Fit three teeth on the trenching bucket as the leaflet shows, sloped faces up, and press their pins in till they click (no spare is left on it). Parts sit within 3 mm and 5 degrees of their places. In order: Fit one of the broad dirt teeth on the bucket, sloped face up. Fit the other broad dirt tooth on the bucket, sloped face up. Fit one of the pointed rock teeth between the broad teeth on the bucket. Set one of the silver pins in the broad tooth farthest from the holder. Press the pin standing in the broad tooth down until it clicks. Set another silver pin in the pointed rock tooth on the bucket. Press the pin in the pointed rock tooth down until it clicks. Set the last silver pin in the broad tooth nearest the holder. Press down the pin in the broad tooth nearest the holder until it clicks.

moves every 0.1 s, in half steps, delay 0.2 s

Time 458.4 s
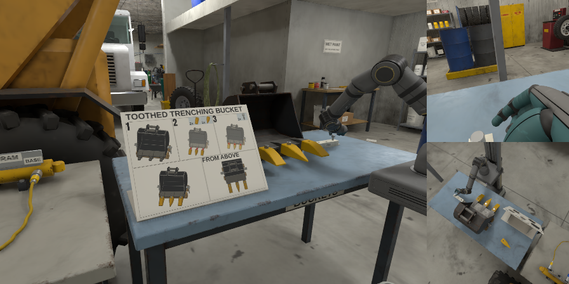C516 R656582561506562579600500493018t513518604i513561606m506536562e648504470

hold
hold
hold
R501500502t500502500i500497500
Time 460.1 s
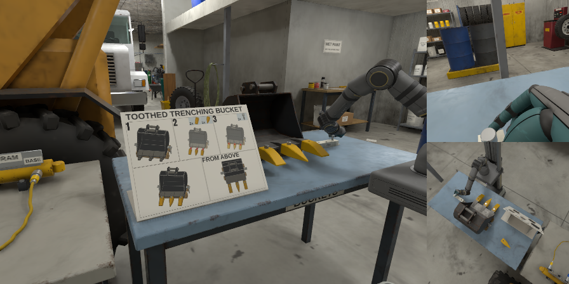C516 R656584564505562579600500493006t513524604i514549605m506537559e647506473

R485422483498492501500m500500497
R470422467500488500500m500500497
R452432445500480500500e534450441
R437438428500476500500
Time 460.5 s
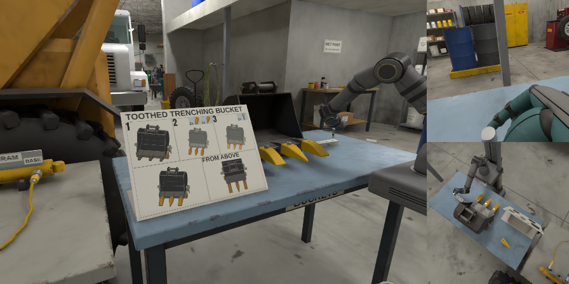C516 R654572561502562578600500497006t512525604i515549605m506537556e653498467

R428442418500472500500t503516495m500500498
R424444417500470500500
R424448417500470500500
R424454417500470500500
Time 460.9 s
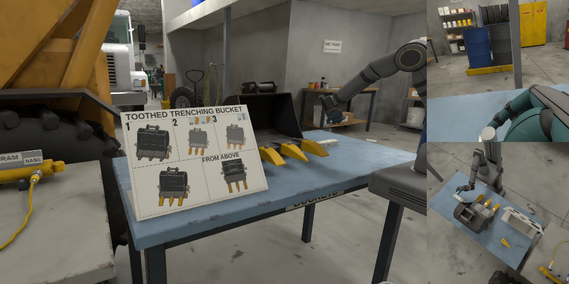C516 R641561547488562578599500515006t512525604i515550605m506537554e661489456

R421466414500470500500t504516495m500501499
R418482412500468500500
R418498411500468500500
R416508411500468500500
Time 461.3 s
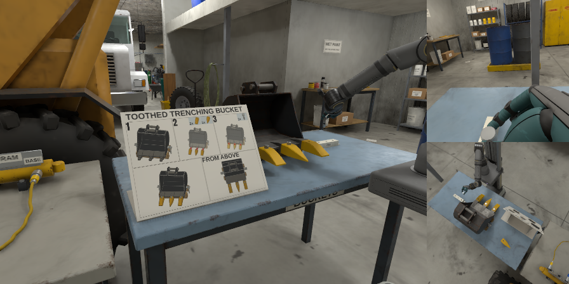C516 R626555531474562574594500533006t513525604i515550605m506537553e669485451

R418512411500468500500
R421516414500468500500
R435524429500474500500
R451532449498480501500
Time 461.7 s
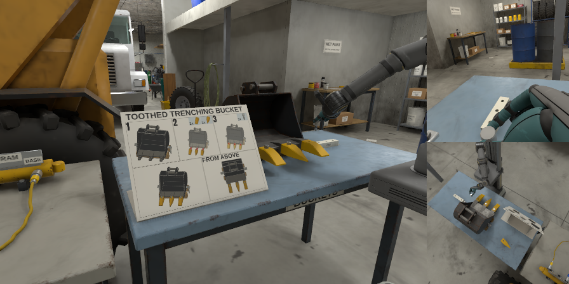C516 R610557514459562568586500552006t514525604i515550605m506538553e668485447

R472528472498488501500
hold
hold
hold
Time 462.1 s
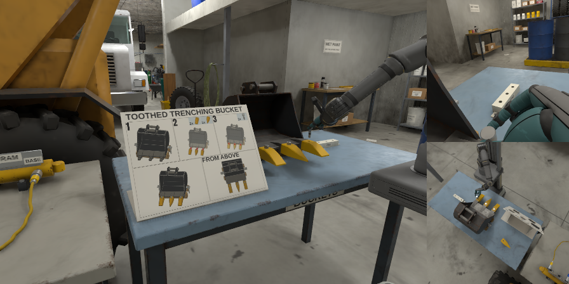C516 R603561507453562563580500559006t514525604i515550605m506538553e665486446

hold
R502504499498500501500
R502512499496500501500
R502516499
R502518499496500501500
R502518499
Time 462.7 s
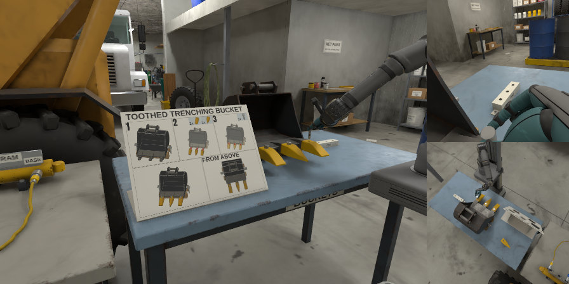C516 R603563506453563562580501560006t514525604i515550605m506538553e664487446

R502516501t504516495
R502512501
hold
hold
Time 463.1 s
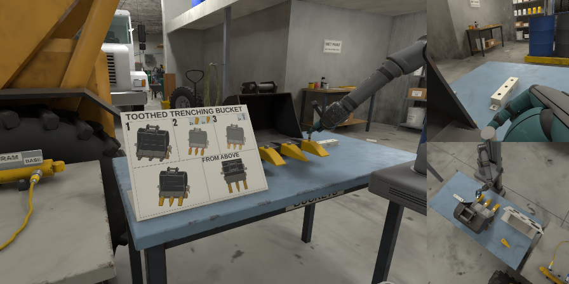C516 R603566506453563561580502560006t514525604i515550605m506538553e663487446

hold
R501500502t502512496i500487495
Rt501504499i500496499
Rt500499500i500501500
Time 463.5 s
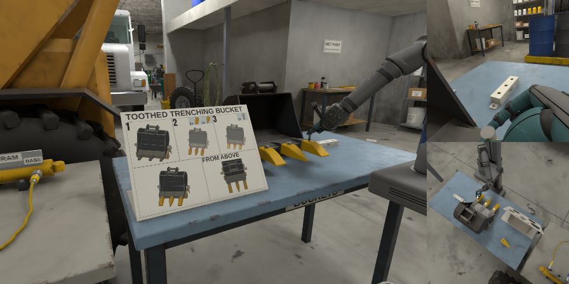C516 R603567506453563561580502560006t515525604i515550605m506538553e663487446

Rt500499500i501501500
Rt500498500i500502500
Rt500498500i500502500
Rt500494500i500507500m500500502
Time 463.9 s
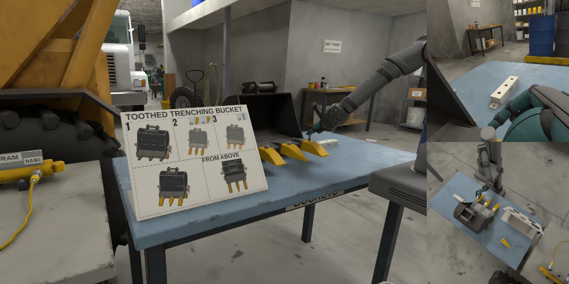C516 R603567506453563561580502560010t514523604i515552606m506538552e662487446

Rt499494500i499508500m500499505
Rt499497500m500498506
Rm500499506
Ri499501499m500500505
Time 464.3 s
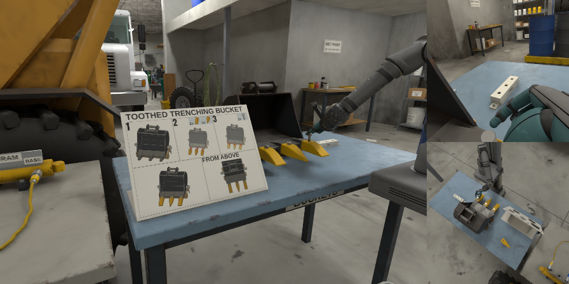C516 R603567506453563561580502560018t514518604i514559606m506537557e662487446

R501498502t499500500
R501486502
R498476501i499501500m500500501
R487478489
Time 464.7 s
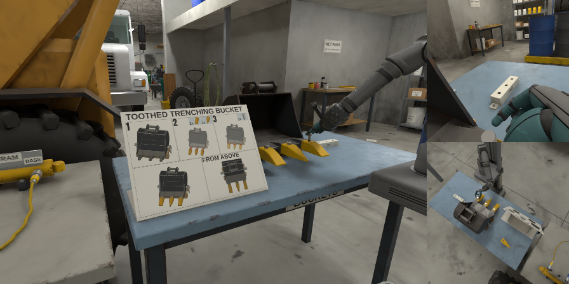C516 R603566506453563561580502560018t513518604i513560605m506536561e663487446

R473488478e488506487
R476502480
R487512491
R498522501
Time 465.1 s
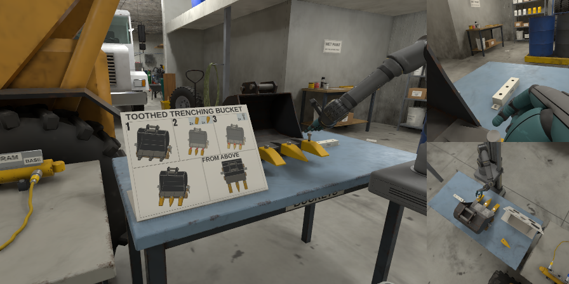C516 R599563503453563561580502560018t513518604i513561605m506536562e662488444

R501528504
R503534503
R503536503
R501540504498500501500
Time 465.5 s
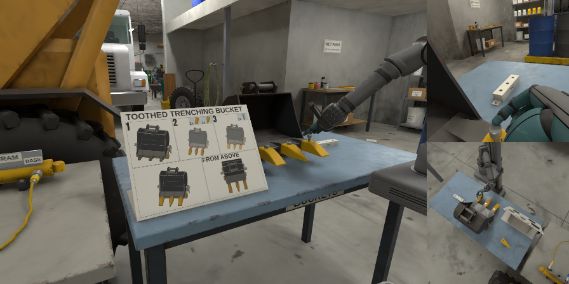C516 R599567503453563562580502559018t513518604i514561605m506536562e659489444

R499542504i498500501
R501534504
hold
Ri496501500
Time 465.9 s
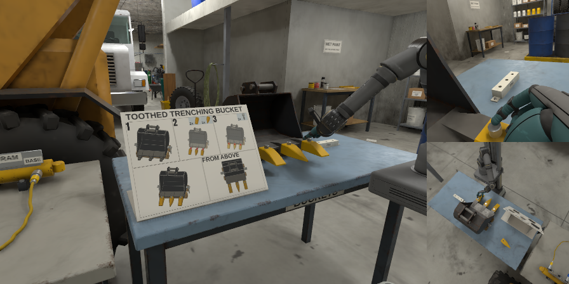C516 R600571503453562563581501559018t513518604i516560605m506536562e656490444

Ri495501500
Ri494502500
R497512503t500497500i495506501
R501484496t500491500i494513500
R505450488t500486500i492521499
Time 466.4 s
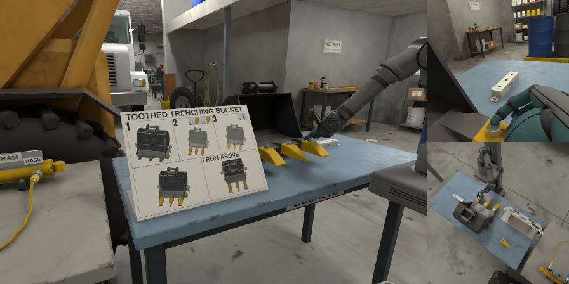C516 R600571503453562563581501559018t513517604i515559605m506536562e656491444

R516418475t500483500i492527496
R523400463i500513499
R526396451i503503500
R529396447i503496502
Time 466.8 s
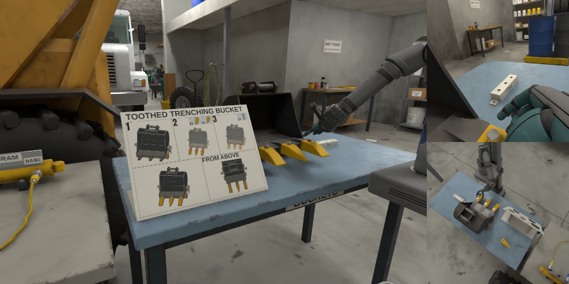C516 R601562500453563562580502559044t513503605i509583604m506536562e667486444

R530396444
R529402448i501498500
R520434466i501499500
R510468485
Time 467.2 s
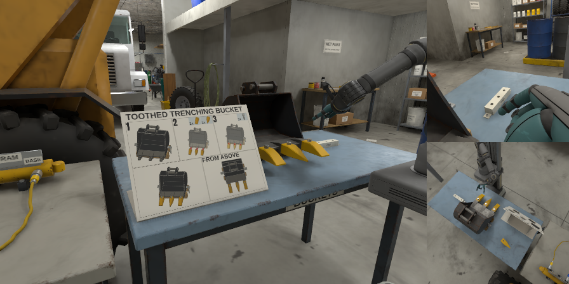C516 R606543490452563561580503560048t513498604i512581605m506536562e681482445

hold
hold
hold
hold
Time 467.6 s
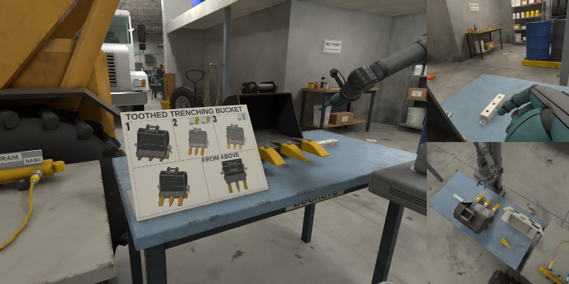C516 R608537486453563561580502559048t513498604i513581605m506536562e684481445

hold
hold
hold
hold
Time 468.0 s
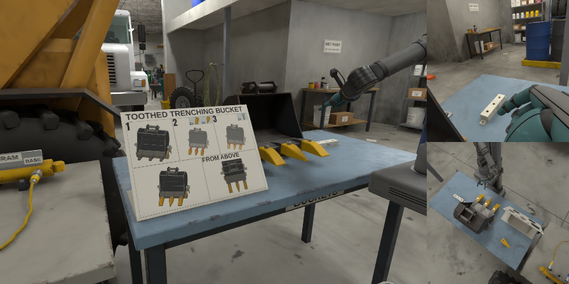C516 R608537486453563562580502559048t513498604i513581605m506536562e683481445

hold
hold
hold
hold
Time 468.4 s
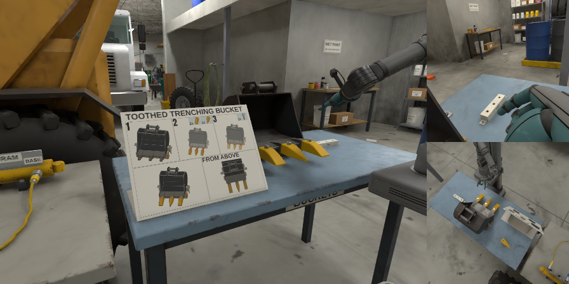C516 R608537486453563562580502559048t513498604i513581605m506536562e683481445

done
